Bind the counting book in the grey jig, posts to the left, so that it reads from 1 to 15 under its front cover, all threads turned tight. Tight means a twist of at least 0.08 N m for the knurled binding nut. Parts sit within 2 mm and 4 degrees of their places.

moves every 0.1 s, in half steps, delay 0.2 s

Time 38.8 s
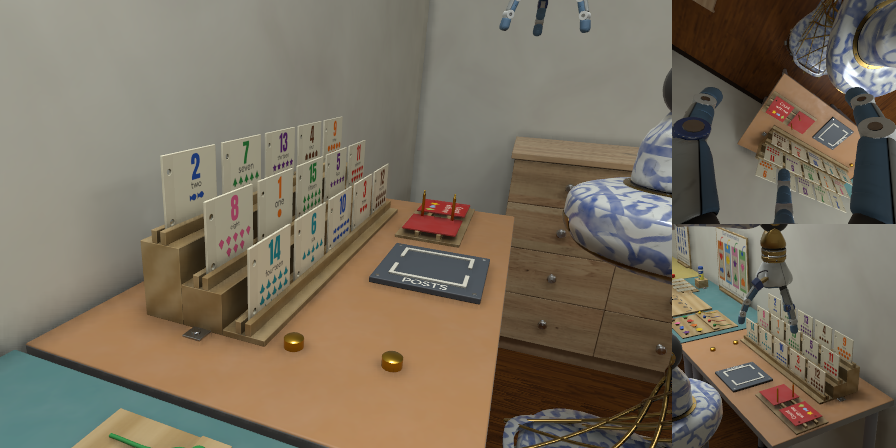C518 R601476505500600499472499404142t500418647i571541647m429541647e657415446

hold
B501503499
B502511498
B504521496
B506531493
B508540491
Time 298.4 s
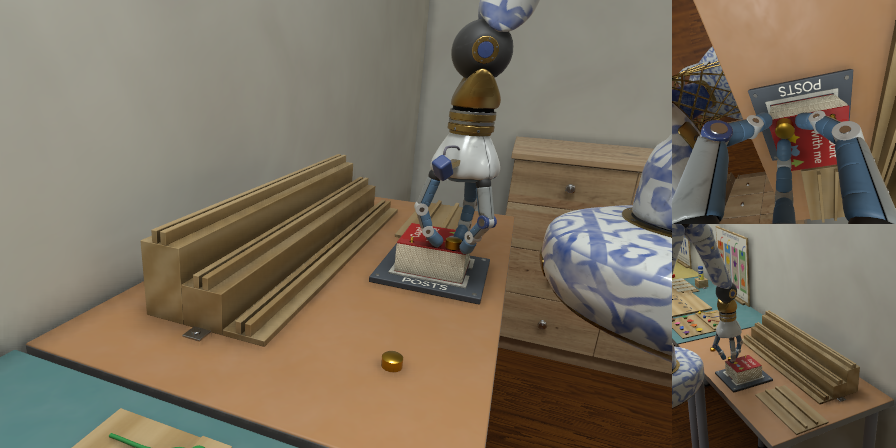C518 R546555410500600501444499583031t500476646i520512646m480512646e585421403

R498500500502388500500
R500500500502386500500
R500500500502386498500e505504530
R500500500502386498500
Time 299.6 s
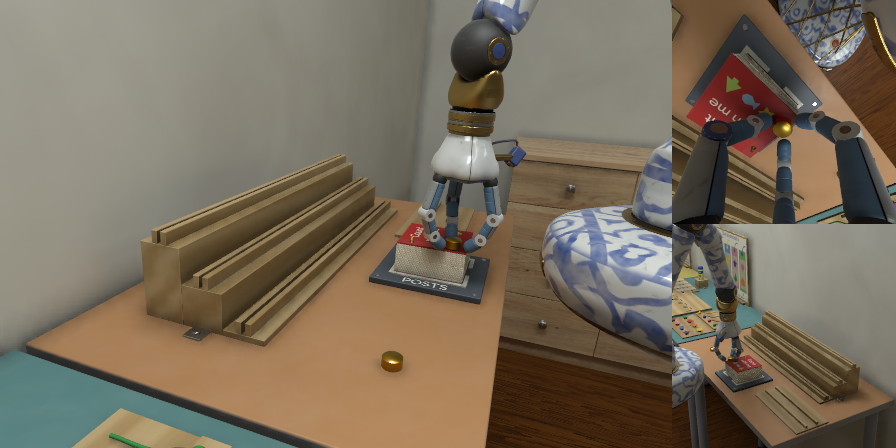C518 R546555409500600500502500400031t500476646i520512646m480512646e588423419

R500500500502394500500t500502500i498499500m501499500
R500500500502436500500t500504500i496498500m503498500
R500500500500478500500
Rt500504500i496497500m503498500
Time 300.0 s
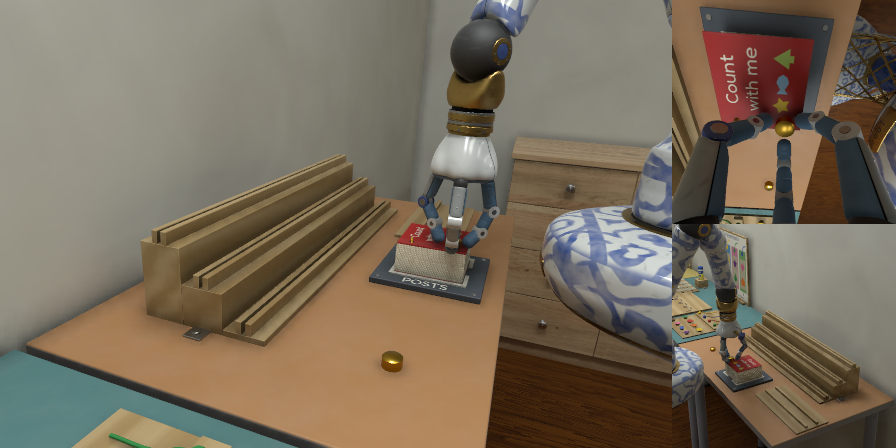C518 R546555410500600500574500433028t500478646i519511646m481511646e590426427

Rt500504500i500499500m503498500
Rt500499500i498499499m501500500
Rt500501499i495497498m503498499
Ri496497498m502499499
Rt500503499i495497498m502499499
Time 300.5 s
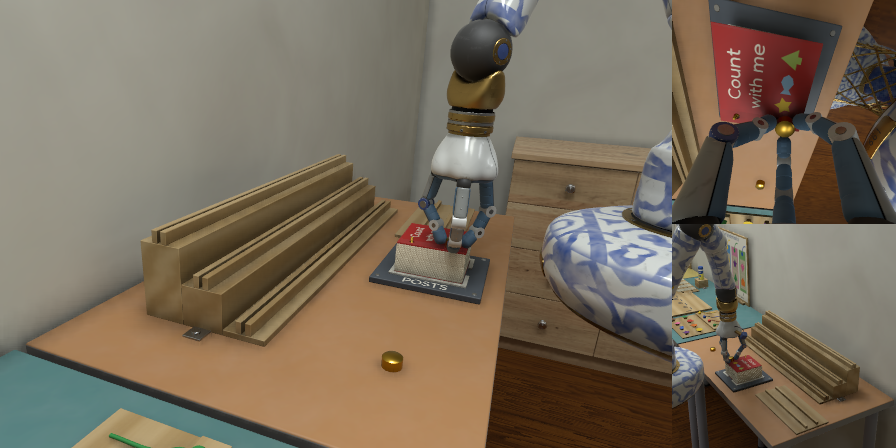C518 R546555409500600500575500434023t500481646i517510647m484509646e590426427

hold
R500500500500508500500
R500500500500548500500
R500498500498590500500
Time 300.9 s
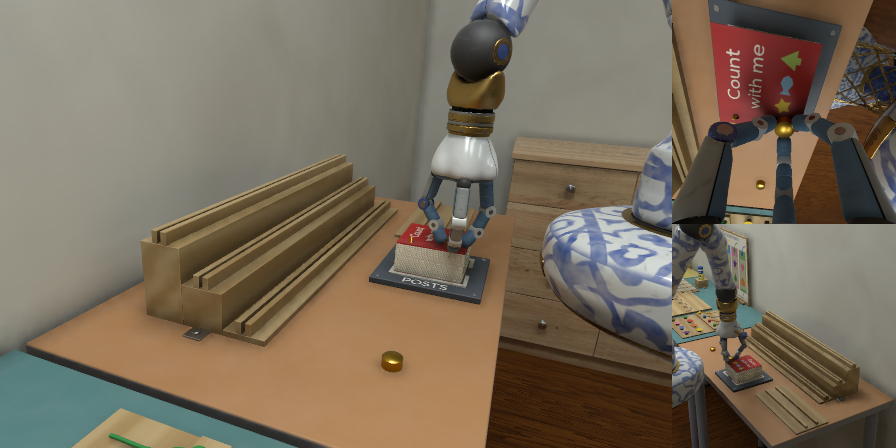C518 R546555409500600500575500434020t500482646i516510646m485509645e590426427

R500498500498610500500
R502500500500614500500m502498499
R502500500500614500500t500503499i495498498
R502498500498614500500
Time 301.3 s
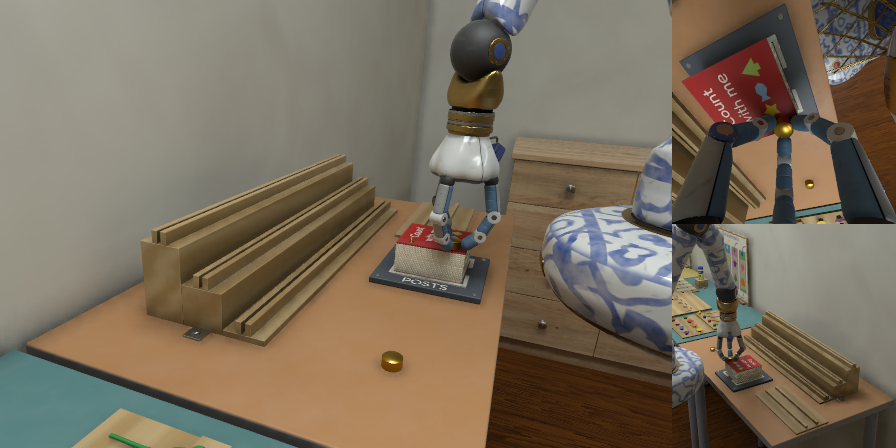C518 R546555410500600500518500402020t500482646i516509646m485509645e589424422

R500498500498614500500m503498499
R500498500498614500500
R500498500500612500500
R500500500500612500500
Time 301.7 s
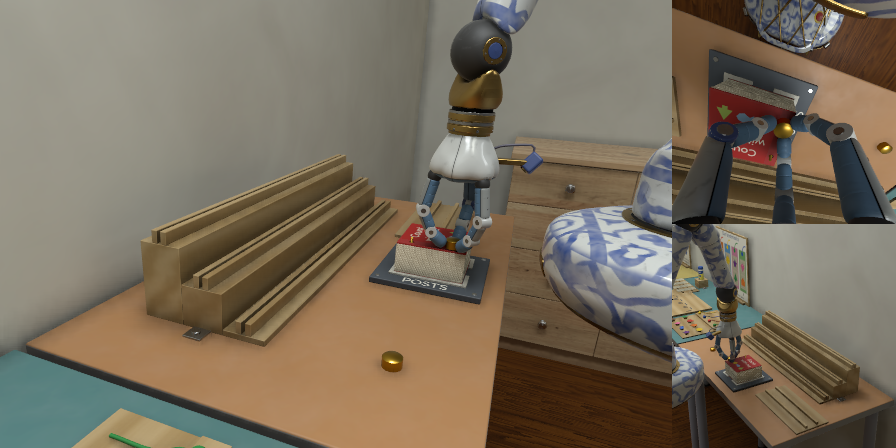C518 R546555410500600500437500422019t500482646i515509646m485509646e587422415

R500500500498614500500m503496498
R500498500498614502500
R502498500500614500500
R502500500500614500500
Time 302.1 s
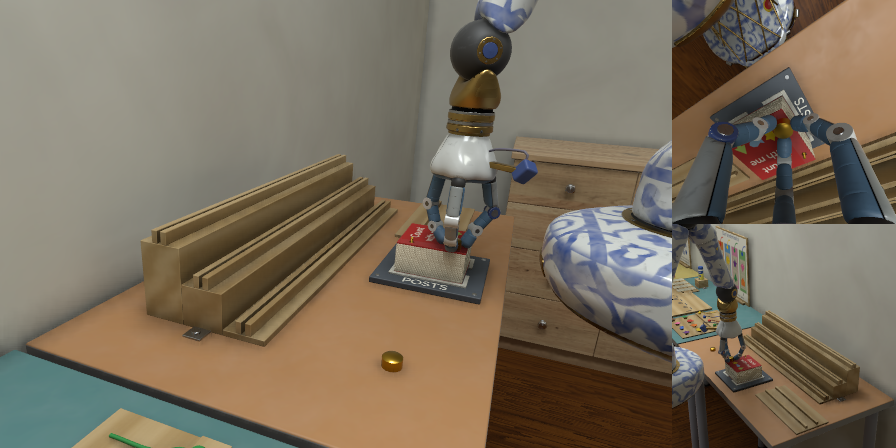C518 R546555410500600500400500507019t500482646i515509646m485509646e586421408

R500500500498614500500
R500498500498614500500i497499499
R500498502500614500500
R500498500500614500500
